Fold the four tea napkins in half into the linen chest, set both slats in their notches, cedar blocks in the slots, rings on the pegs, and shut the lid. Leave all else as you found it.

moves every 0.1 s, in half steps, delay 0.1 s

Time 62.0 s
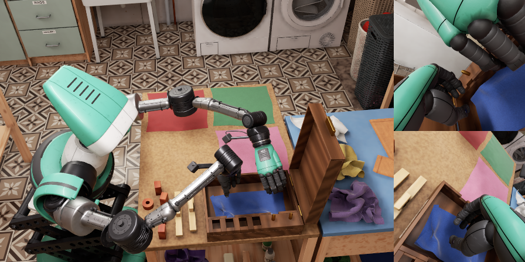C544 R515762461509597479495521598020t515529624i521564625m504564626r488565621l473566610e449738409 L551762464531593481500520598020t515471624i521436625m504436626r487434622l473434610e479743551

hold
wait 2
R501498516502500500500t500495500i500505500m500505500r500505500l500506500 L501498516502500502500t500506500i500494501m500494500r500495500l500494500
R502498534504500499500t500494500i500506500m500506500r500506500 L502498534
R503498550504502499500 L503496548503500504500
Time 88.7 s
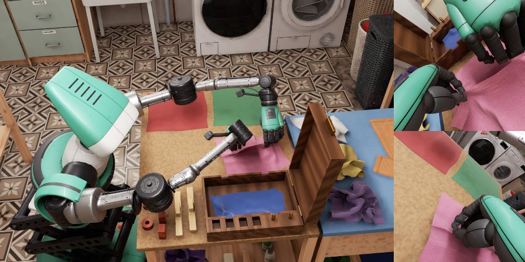C544 R524776519501600504495496600000t515546623i522556626m504548625r487551622l472553609e461745447 L556775528505600496496505600000t519450624i521436624m505453626r487450622l472448610e478748573

hold
hold
hold
Ri499498499
hold
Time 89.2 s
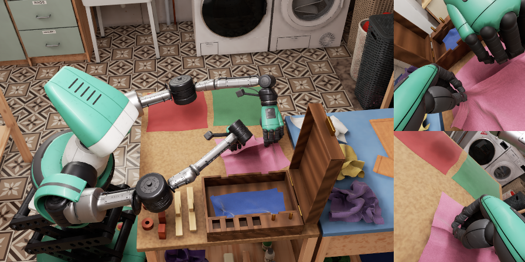C544 R524776519501600504495496600000t515546622i522556626m504548625r487551622l472553609e461745447 L556775528505600496496505600000t519450624i521436624m505453626r487450622l472448610e478748573

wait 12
Ri500497499
hold
hold
Rt499498501i499500500m500504501r500502500l500502500 L498496500
R500498500t499486502i500509501m499514502r500508500l499509501 L498492498500500498500
Rt499476502i501517501m498524502r500518500l500519501 L498490498
Rt499474500i500519500m500523500r500520500l501523500 L498490498502500498500
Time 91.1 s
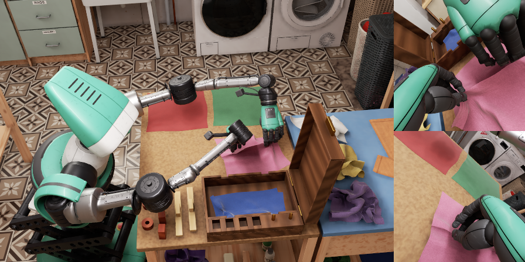C544 R524776519501600504495496600015t514533625i522564626m503562627r487560622l471562611e461745447 L556774528506600495496505600000t519450624i521436624m505453625r487450622l472448610e478748574

Ri500513499 L496488499502500498500
R500498500498500500500t500492499r500510500l501508499 L496488499501500496500
L498486498
R498496502 L497486496
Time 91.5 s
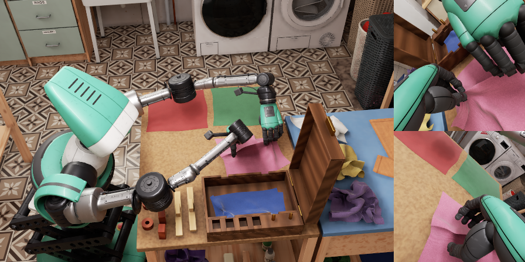C544 R524775519501600503495497600045t514517624i522577626m503576626r487575622l473579610e461744447 L555772528508600497496504600000t519450624i521436624m505453625r487450622l472448610e477747575

R498498500498500498500t501500501 L495486497502500498500
R500498500 L495488497501500496500
R500498500 L496488499
L498488498500500498500
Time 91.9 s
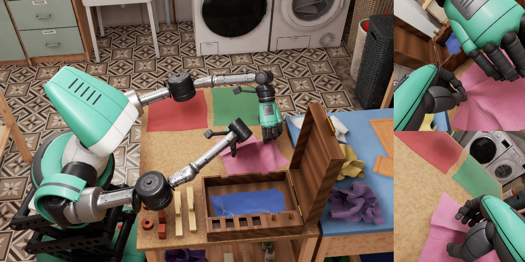C544 R524775520502600502495498600045t515516624i522577625m503577626r487577622l473579610e461744448 L555769527510599497496503600000t519450624i521436624m505454625r487450622l472448610e477746576

R500498500498500500500 L498488498502500498500
R500498500 L498488498502500498500
L498490498
L498492498500500498500
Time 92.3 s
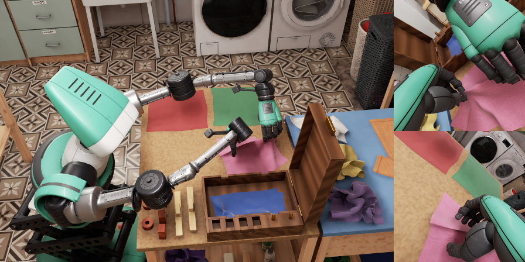C544 R524775520502600501495499600045t515516625i522577625m503577626r487577622l473579610e461744449 L555767527511599498496503600000t519450624i521436624m505454625r487450622l472448610e477745576

R500498500
hold
hold
hold
R505498505t500506500i499494500m501494500r500494500l500496500
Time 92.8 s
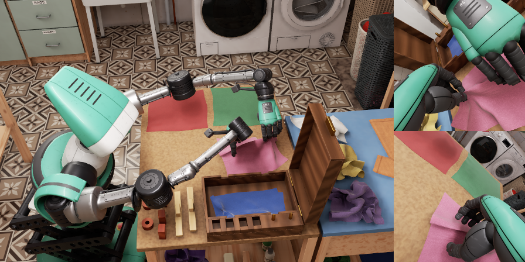C544 R524775520502600501495499600045t515516625i522577625m503577626r487577622l473579610e461744449 L554767527512599498496503600000t519450624i521436624m505454625r487450622l472448610e477745577

R510500510t500511500i499489500l500491500
R508502513502500500500t500507500i500495500m500494500r500494500l500490500
R506504509t500505500i500495500m500494500r500494500l500497500
R505506505t500502499m500498499l500498500
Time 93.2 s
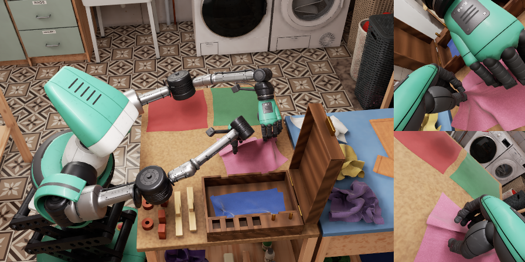C544 R526775522502600502495498600030t515525625i521569626m504570626r487570622l472570610e460744454 L554767527512599498496503600000t519450624i521436624m505454625r487450622l472448610e477745577

R502508502t501512497i500492498m500496498
R500512500t500502499i500498499m500498499 L498498500
R500516500t501508498i500496499m500496499
R500518500t499496502i500503501m500500501 L500504500e496494503
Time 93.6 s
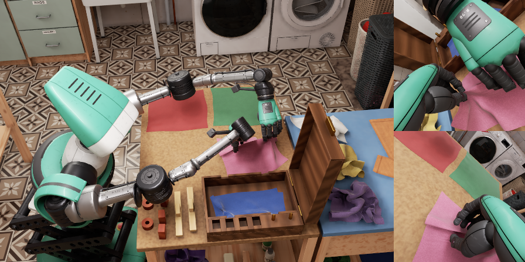C544 R526778522502600502495498600018t515531623i521564624m504566624r487567622l472569610e461745454 L554767527512599498496503600000t519450624i521436624m505454625r487450622l472448610e477745577

R500518500t500501500i500500501m500501500r500495500l500495500 L500510500e497498505
R500518500t499495502i500503501m500501501r500500499l500499500 L498512500
R500520500 L498516500
R500516500t500497501r500502500 L500514500
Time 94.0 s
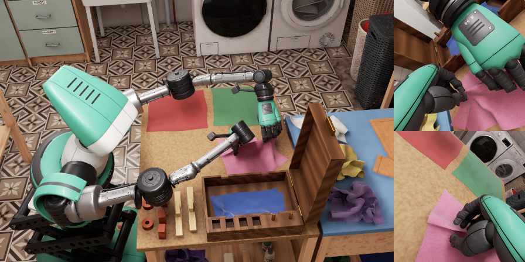C544 R526782522502600502495498600021t515530624i521565625m504566625r487565621l472567610e461747453 L554769526512599498496503600000t519450624i521436624m505454625r487450622l472448610e476746578

R498514500t500499500 L500514500
R498508500 L498512500
R500504500 L498510500
R500502500
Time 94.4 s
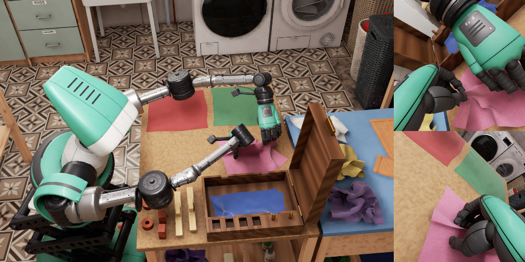C544 R526784522502600502495498600023t515528625i521566626m504566625r487566622l472568610e461748452 L554772527512599498496503600000t519450624i521436624m505454625r487450622l472448610e476747579

hold
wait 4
R498498500
hold
hold
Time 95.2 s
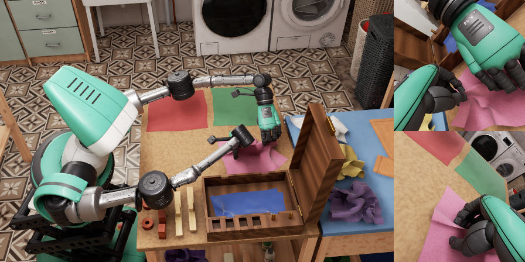C544 R526785522502600502495498600023t515528625i521566626m504566625r487566622l472568610e461749452 L554772527512599498496503600000t519450624i521436624m505454625r487450622l472448610e476747579

hold
R500498498t500506500i500494500m500495500r500495500l500494499
R499498496
R499500494t500506500i500494500m500495500r500494500l500494500
Rt500505500i500494500m500495500r500494500l500495500
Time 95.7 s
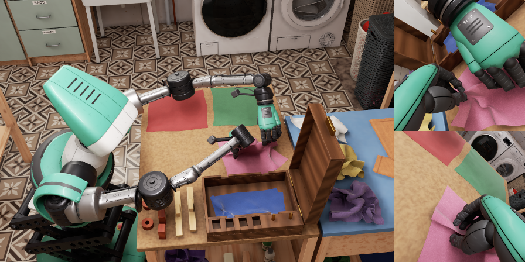C544 R526784522502600502495498600013t515533625i521561626m504561625r487562622l472562609e461749452 L554772527512599498496503600000t519450624i521436624m505454625r487450622l472448610e476747579

R499500496t500505500i500494500m500495500r500494500l500495500
R499498496t500505500i500493500m500494500r500494500l500495500
R499498496t500505500i500493500m500494500r500494500l500495500
R499498496t500506500i500493499m500494500r500494500l501495500
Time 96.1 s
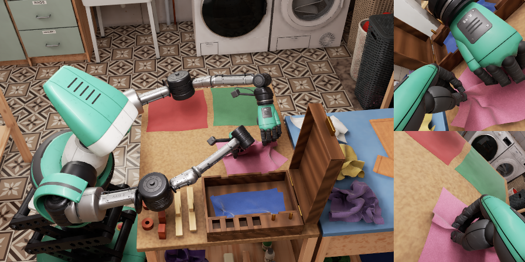C544 R526785521502600502495498600002t515538625i521555626m504555626r487554622l472556609e461749451 L554772527512599498496503600000t519450624i521436624m505454625r487450622l472448610e476747579

Rt500508499i500492498m500494499r500494500l501495500
Rt500506499i500495499l500495500 L500500500
Rt501517494i499489496m500494497
Rt503530487i498483493m501491495l500498500
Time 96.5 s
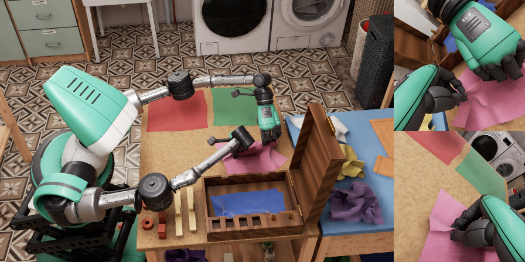C544 R526784520502600502495498600000t515538626i522552626m504552627r487548622l472549609e461749450 L554772527512599498496503600000t519450624i521436624m505454625r487450622l472448610e476747579

Rt504537481i497478490m501489494
hold
hold
hold
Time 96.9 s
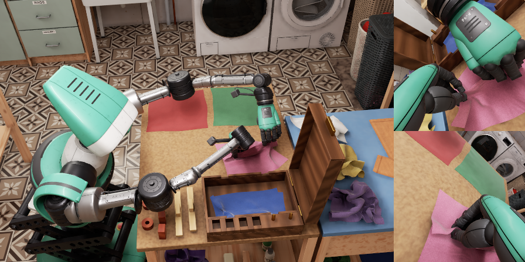C544 R526784520502600502495498600000t516540625i521552626m503549625r487547622l472549609e461749450 L554772527512599498496503600000t519449624i521436624m505454625r487450622l472448610e476747579

hold
R496496501
R494490499 L500498498
R492482499
R500500500 L500498500
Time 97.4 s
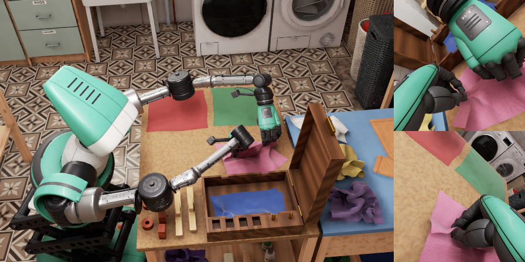C544 R526784520502600502495498600000t516541625i521553626m503549625r487547622l472549609e461748450 L554772526512599498496503600000t520447623i521435625m505456624r487450622l472448610e476747579

Lt499476486
R498500500 Lt499476486m500503498
hold
hold
hold
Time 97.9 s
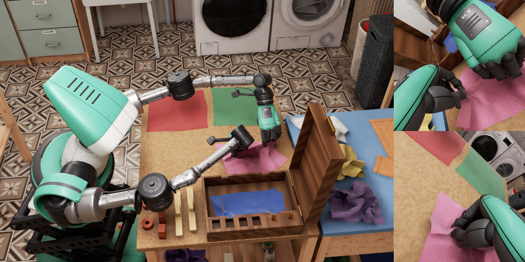C544 R526784520502600502495498600000t516541625i521552626m503549625r487547622l472549609e461748450 L554772526512599498496503600000t520446622i521434625m505459622r487450622l472448610e476747579

R498496500 L498498500
R498492500
R496490501 L498496500
R496488501 L498494498
R498486500 L498492498
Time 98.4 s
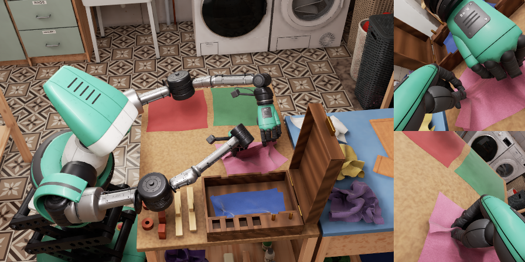C544 R525782521502600502495498600000t516541625i521552626m503549625r487547622l472549609e461748450 L554772526512599498496503600000t520446622i521434625m505459622r487450622l472448610e476747579

R498486500 L500494498
R496486501 L500494498
R496484501 L498494498
R496484501 L498494498
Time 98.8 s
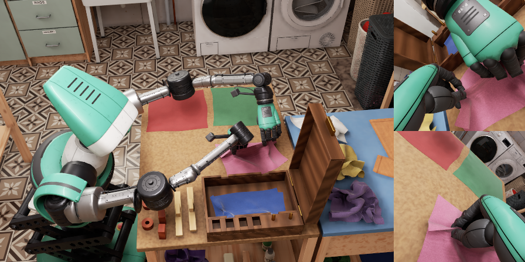C544 R525779521502600502495498600000t516541625i521552626m503549625r487547622l472549609e461746450 L554771526512599498496503600000t520446622i521434625m505459622r487450622l472448610e476747579

R496486501 L498494498
R496486501
R498488500 L498496498
R498490500 L498496498
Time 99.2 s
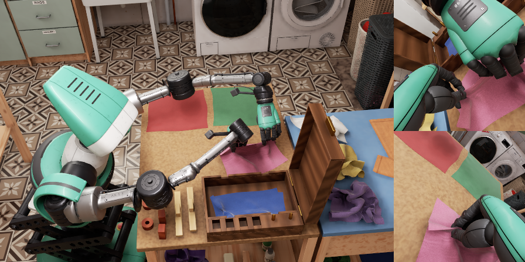C544 R524776521502600502495498600000t516541625i521552626m503549625r487547622l472549609e461745450 L554770526512599498496503600000t520446622i521434625m505459622r487450622l472448610e476746579

R498492500 L498496498
R498494500
hold
L500498500
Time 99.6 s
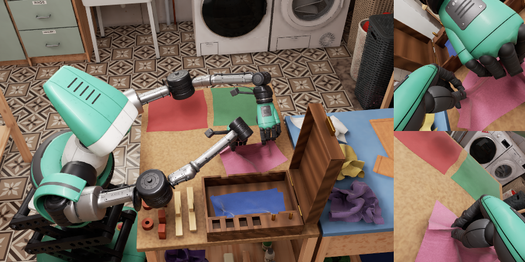C544 R524775521502600502495498600000t516541625i521552626m503549625r487547622l472549609e461745451 L553770525512599498496503600000t520446622i521434625m505459622r487450622l472448610e476746579

hold
R498496500
R496490499 L498494498502500498500
R494484499 L495488497
R493478497498500498500 L493482493501500496500
R491476497 L490480492
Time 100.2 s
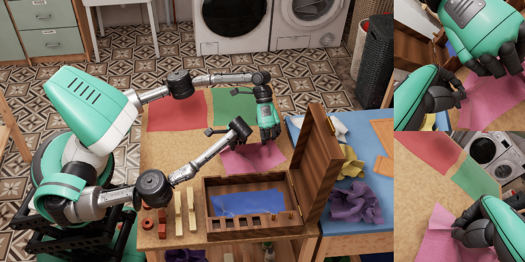C544 R524773521502600502495498600000t516541625i521552626m503549625r487547622l472549609e460743450 L553768525513599498496502600000t520446622i521434625m505459622r487450622l472448610e476745579

R491472496 L490478492501500496500
R491470496 L492476491501500494500
R489468496e492476491 L492474491
R489468496500502498500e492466487 L490474492499500494500
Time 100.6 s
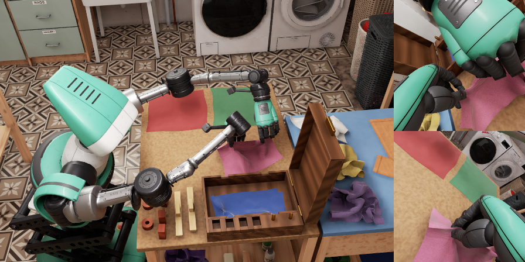C544 R522768520502600501495499600000t516541625i521552626m503549625r487547622l472549609e460741449 L551764523516599499496501600000t520446622i521434625m505459622r487450622l472448610e475744580

R489466494 L490474488501498494500
R488468492498500498500 L491474485501498494500
R488470488500498498500 L492476481501500496500
R489470484500498498500 L492480481501498496500
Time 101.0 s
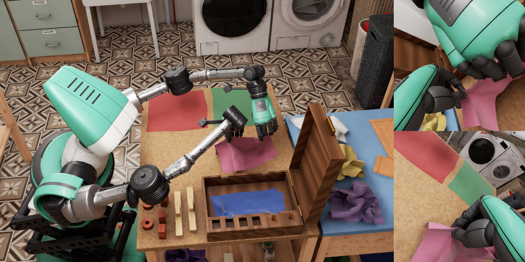C544 R520761519504600500496500600000t516541625i521552626m503549625r487547622l472549609e458736447 L550759521520598500495501600000t520446622i521434625m505459622r487450622l472448610e474742581

R491472481 L492480481501498496500
R491474483500500498500 L493480485501498494500
R491476483 L495480485
R489476486500498498500 L496482487501498496500
